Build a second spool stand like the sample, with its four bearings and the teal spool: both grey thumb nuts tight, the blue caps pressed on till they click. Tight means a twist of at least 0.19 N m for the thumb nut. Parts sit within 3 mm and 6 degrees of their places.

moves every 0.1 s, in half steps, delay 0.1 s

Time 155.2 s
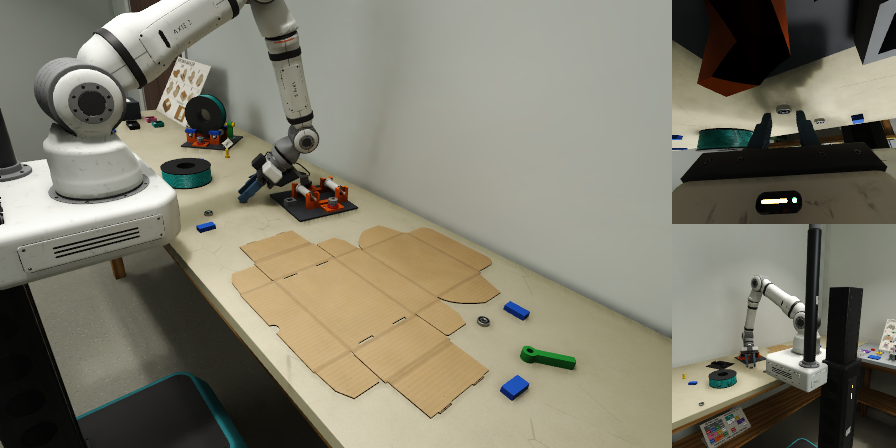C527 R442610506430571486519500402034e458482491

hold
R500502500
R500504500
R499506498
R499508498
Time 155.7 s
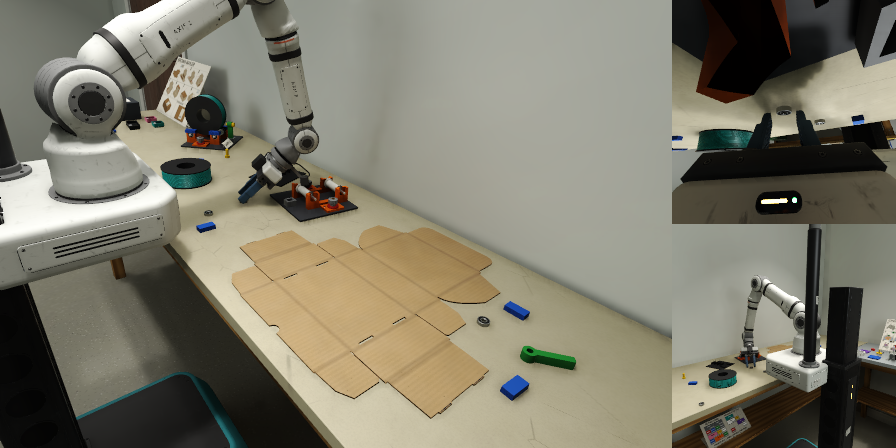C527 R442611506431571486519500402034e458482491

R500508500
R500508500
R500500500
hold
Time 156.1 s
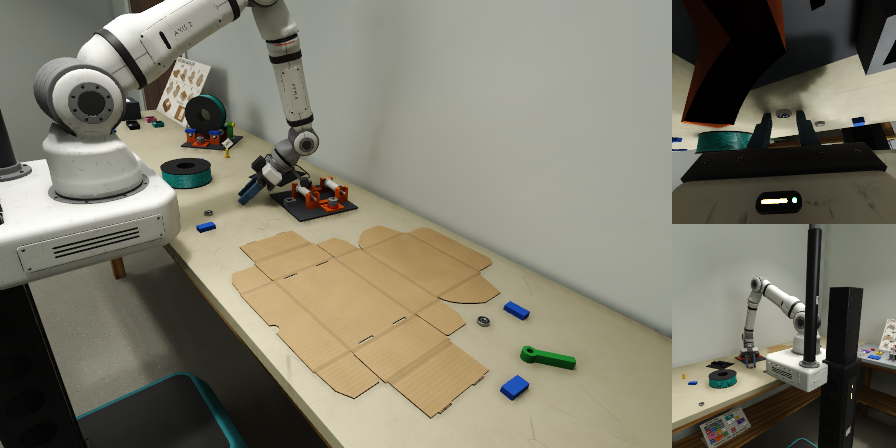C527 R442612506430570486519500402034e458483492

hold
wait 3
R500496500
R500494500500500500465
hold
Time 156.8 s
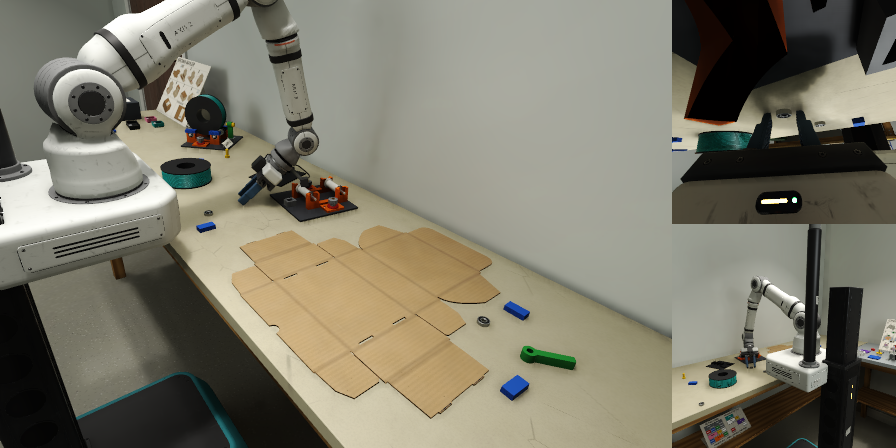C527 R442611506431571486519500402034e458483492

hold
hold
hold
hold
